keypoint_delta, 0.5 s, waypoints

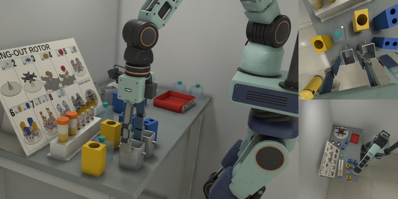R -12 386 769, 0 100 0, 39 0 92, 60. Base. Camera 468, 3 33 94, 100 -9 0

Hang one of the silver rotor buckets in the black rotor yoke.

R500504500511499525490500475 B500500500
